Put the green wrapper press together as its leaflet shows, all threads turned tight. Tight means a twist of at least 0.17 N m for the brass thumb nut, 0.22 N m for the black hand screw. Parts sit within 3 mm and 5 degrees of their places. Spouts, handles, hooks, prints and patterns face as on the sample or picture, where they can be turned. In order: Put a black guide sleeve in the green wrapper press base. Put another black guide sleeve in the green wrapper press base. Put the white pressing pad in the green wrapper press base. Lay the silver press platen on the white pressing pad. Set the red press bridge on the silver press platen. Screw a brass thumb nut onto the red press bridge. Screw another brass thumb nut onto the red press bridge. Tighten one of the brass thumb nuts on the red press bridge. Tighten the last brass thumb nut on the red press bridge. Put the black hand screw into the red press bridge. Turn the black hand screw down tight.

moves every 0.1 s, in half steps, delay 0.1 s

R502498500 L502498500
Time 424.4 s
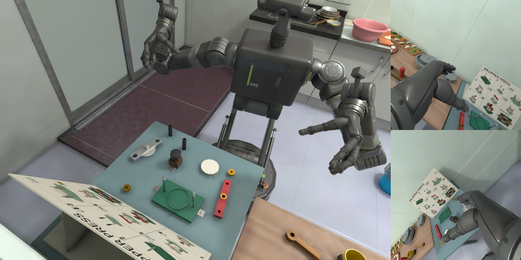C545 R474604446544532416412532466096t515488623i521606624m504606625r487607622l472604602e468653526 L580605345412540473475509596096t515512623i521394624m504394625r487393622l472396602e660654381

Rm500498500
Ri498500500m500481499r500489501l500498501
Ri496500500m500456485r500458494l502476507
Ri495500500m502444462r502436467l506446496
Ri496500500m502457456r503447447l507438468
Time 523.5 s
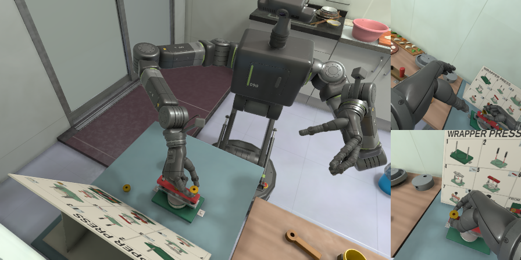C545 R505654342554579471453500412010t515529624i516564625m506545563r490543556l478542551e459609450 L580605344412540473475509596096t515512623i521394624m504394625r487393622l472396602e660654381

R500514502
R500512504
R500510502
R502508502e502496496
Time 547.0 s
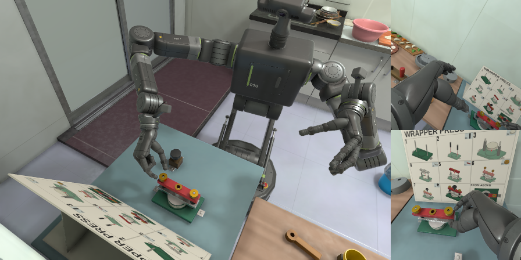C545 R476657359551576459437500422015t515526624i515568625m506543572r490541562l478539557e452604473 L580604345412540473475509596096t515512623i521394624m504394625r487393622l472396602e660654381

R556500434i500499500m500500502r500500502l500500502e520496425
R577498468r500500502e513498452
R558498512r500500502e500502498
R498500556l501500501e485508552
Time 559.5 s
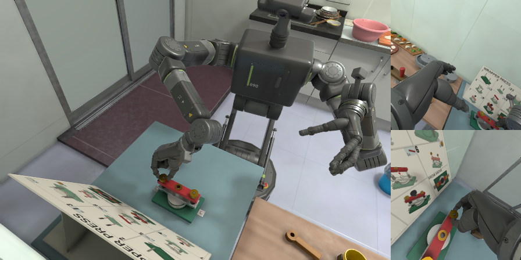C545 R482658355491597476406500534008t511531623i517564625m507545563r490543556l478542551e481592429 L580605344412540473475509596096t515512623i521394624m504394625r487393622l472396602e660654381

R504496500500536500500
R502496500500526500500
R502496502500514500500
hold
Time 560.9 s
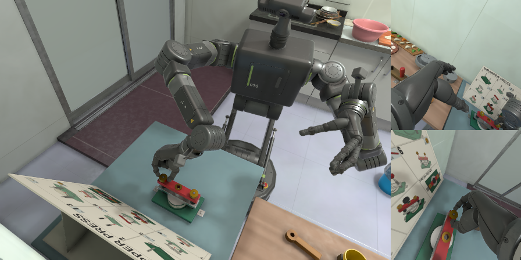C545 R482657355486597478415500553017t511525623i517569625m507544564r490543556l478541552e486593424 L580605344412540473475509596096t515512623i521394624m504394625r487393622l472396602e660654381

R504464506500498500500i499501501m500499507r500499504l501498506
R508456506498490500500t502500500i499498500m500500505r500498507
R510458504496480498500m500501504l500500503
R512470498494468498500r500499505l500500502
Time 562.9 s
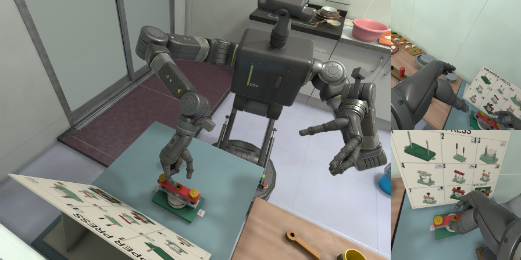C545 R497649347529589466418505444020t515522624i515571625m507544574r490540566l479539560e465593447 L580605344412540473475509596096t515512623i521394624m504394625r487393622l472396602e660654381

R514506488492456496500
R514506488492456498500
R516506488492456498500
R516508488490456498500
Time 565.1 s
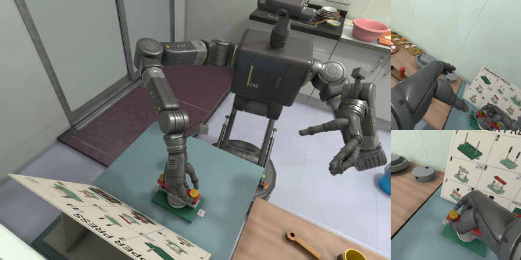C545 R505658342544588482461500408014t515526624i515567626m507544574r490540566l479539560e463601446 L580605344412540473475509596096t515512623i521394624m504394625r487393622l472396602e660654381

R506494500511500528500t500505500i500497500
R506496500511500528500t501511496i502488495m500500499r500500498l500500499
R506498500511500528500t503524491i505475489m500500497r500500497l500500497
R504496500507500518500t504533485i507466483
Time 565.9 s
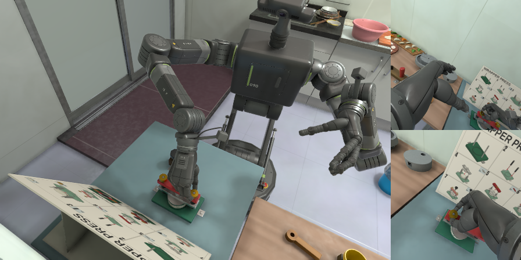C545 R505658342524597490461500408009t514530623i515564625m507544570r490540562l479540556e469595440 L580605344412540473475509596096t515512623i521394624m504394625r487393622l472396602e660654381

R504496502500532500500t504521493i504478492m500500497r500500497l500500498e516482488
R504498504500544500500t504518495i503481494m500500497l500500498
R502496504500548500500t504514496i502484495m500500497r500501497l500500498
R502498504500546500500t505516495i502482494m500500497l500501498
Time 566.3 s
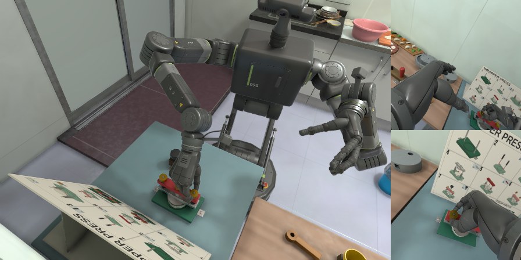C545 R505658342521596485440500420010t512530624i515565625m507544566r490540559l479540553e472592437 L580605344412540473475509596096t515512623i521394624m504394625r487393622l472396602e660654381

R502498504500546500500t506518494i503480493
R502498504500546502500t508521493i504477492m500501498r500501499l500501499e535486469
R502498504500546502500t509524491i504474489
R502498504500546500500t511528489i505471487r500501499
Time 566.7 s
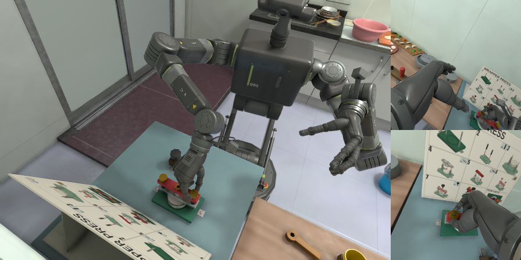C545 R506658342515597479420500440009t510531623i516564625m507545563r490541557l478542551e478590432 L580605344412540473475509596096t515512623i521394624m504394625r487393622l472396602e660654381

R502498504500548500500t512531487i505468485r500501499l500500499
R502498504502548500500t513532486i506467484
R502498504502546500500r499502499e543494469
R502498504500536500500t514532486
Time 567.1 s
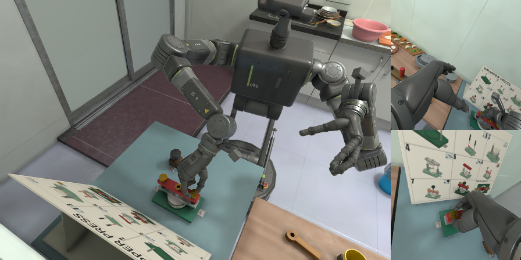C545 R506658342510597476407500463008t509531623i516563625m507545563r490542556l478542551e482590428 L580605344412540473475509596096t515512623i521394624m504394625r487393622l472396602e660654381

R500498506500526500500
R500498506
Rt517532486
R500498504500502500500
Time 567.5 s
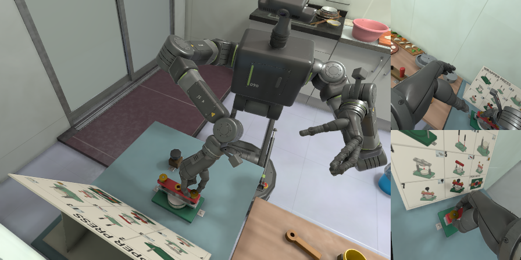C545 R506658342506597475403500477008t508531623i516563625m507545563r490543556l478542551e487589425 L580605344412540473475509596096t515512623i521394624m504394625r487393622l472396602e660654381

hold
R500498504
R500498504500508500500t518532485i506468485
R500498504500522500500
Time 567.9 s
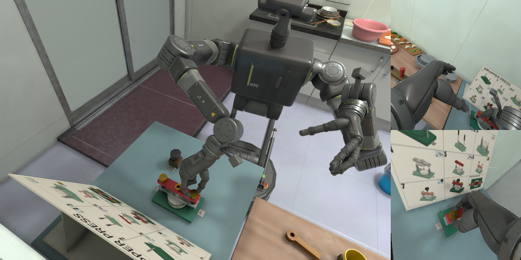C545 R506658342506597475403500477008t508531623i516563625m507545563r490543556l478542551e487589425 L580605344412540473475509596096t515512623i521394624m504394625r487393622l472396602e660654381

R502498504500534500500
R502498504500540500500t518533485i506469485
R502498504500538500500
R502498504500530500500
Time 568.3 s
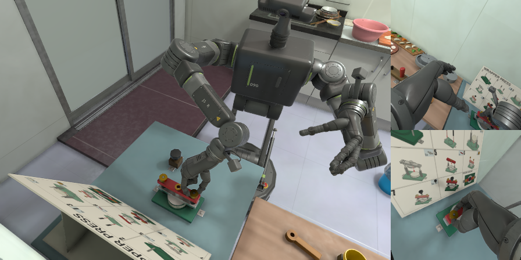C545 R506658342500597474400500500008t509531623i516563625m507545563r490543556l478542551e493591421 L580605344412540473475509596096t515512623i521394624m504394625r487393622l472396602e660654381

R502498502500520500500t520533484
hold
hold
hold
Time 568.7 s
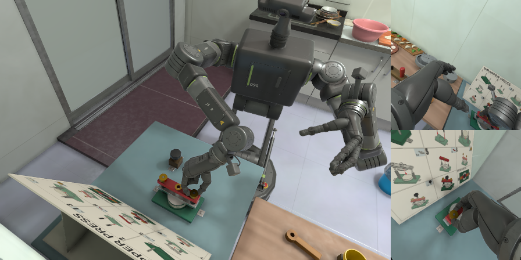C545 R506658342498597474400500507008t510531623i516564625m507545563r490543556l478542551e495592419 L580605344412540473475509596096t515512623i521394624m504394625r487393622l472396602e660654381

R500498502500518500500
R502498502500534500500
R502498502500536500500
R502498502500528500500
hold
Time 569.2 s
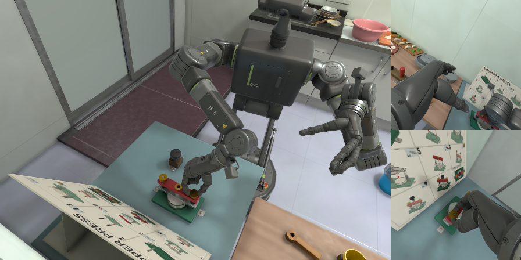C545 R506658342494597475402500522008t509531623i516564625m507545563r490543556l478542551e498594417 L580605344412540473475509596096t515512623i521394624m504394625r487393622l472396602e660654381

R500498502500508500500
hold
Rt516531485i506470486
hold
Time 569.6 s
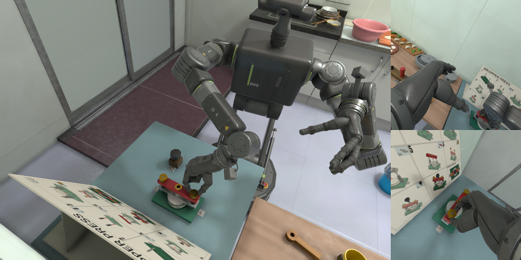C545 R506658343493597476404500528007t514532623i515563625m507545563r490543556l478542551e500595416 L580605345412540473475509596096t515512623i521394624m504394625r487393622l472396602e660654381

R496494494t509516495i502484495e508492498
Rt500501500i500499500e506492500
R496492492t500499500i500501500
R496494494t501499500i500501500
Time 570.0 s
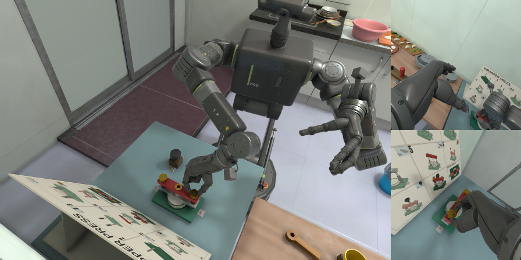C545 R506658343493597476404500528009t512531623i515564625m507545563r490543556l478542551e501594416 L580605344412540473475509596096t515512623i521394624m504394625r487393622l472396602e660654381

Rt503498500i500501500
Rt503498500i500501500
Rt504490500i501508499m500499504r500498504l501499503
Rt504483501i501516500m500499506l500499503
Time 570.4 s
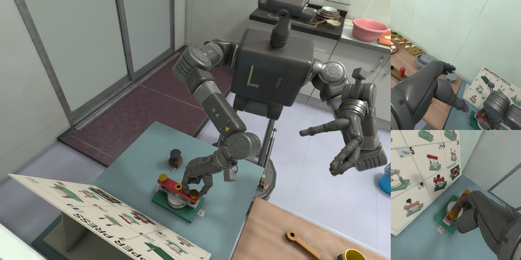C545 R506658342493597476404500528014t513528623i515567625m507545563r490543556l478542551e501594416 L580605344412540473475509596096t515512623i521394624m504394625r487393622l472396602e660654381

Rt503482501i501517500m499500507r500498507l501498506
Rt500490501i499508500m499500506r500500504l500499503
R500488504t499497500i499501500m499500505r500500504
R500470508t499501500m500499504l500500502
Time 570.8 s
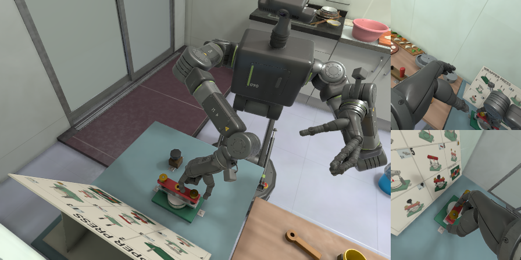C545 R506657342493597475404500528038t516511624i516583625m506544570r490541562l478540556e501594416 L580605344412540473475509596096t515512623i521394624m504394625r487393622l472396602e660654381

R498452516498496500500i500499500r500500502
R493444530494490498500r500500502
R483450548490482498500l501500502
R472462563484472496500r500499501
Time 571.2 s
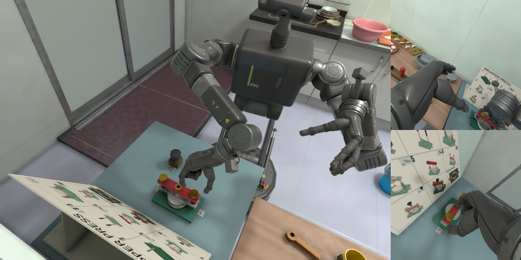C545 R506649345494596473403501524036t515512624i515581625m506543574r490541565l478540558e494587421 L580605344412540473475509596096t515512623i521394624m504394625r487393622l472396602e660654381

R466478571482464495500r500499501e399464589
R466490577480460495500
R466496579480460495500
R466502579478460495500
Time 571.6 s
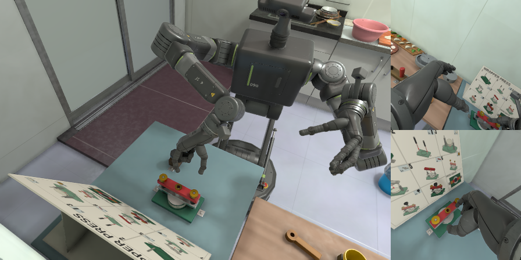C545 R501645356502593463400504505036t515512624i515581625m506543574r490540566l479539559e480582434 L580605344412540474475509596096t515512623i521394624m504394625r487393622l472396602e660654381

R466504577478460495500
R466510577480460495500
R466510575480460495500e420546636
R466514575480460495500e432558642
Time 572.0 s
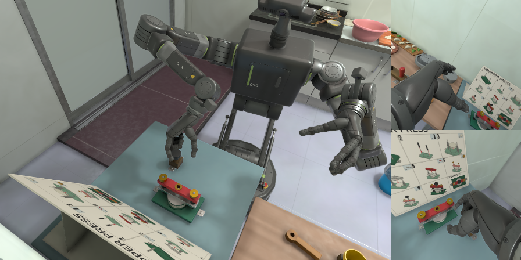C545 R495646369516586452403506478036t515512624i515581625m506543574r490540566l479540559e462586456 L580605344412540474475509596096t515512623i521394624m504394625r487393622l472396602e660654381

R468516573478458495500e442582650
R468522573478460495500e454604657
R468526571480462495500e474604655
R470530567480464495500
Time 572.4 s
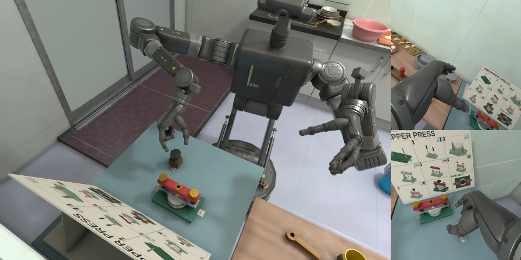C545 R489650384533578447413503450036t515512624i515581625m506543574r490540566l479540559e450605491 L580605344412540474475509596096t515512623i521394624m504394625r487393622l472396602e660654381

R479532551484472498500
R489532532490484498500
R498524512
R502512504
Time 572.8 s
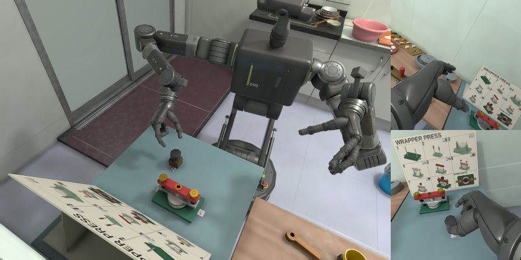C545 R485656393543573447422500437036t515512624i515581625m506543574r490540566l479540559e451614506 L580605345412540473475509596096t515512623i521394624m504394625r487393622l472396602e660654381

hold
hold
hold
R506512494
R510528486500498500500
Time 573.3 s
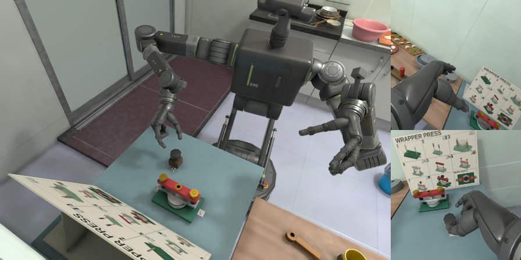C545 R485657393543573447422500437036t515512624i515581625m506543574r490540566l479540559e451614505 L580605344412540473475509596096t515512623i521394624m504394625r487393622l472396602e660654381

R517542480
R519544481
R516538484
R512528490
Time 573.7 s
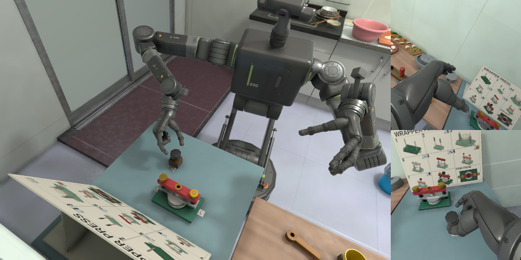C545 R488665389544573447423500436036t515512624i515581625m506543574r490540566l479540559e450613498 L580605344412540473475509596096t515512623i521394624m504394625r487393622l472396602e660654381

hold
R504502500
hold
hold
Rt500505500i500495500
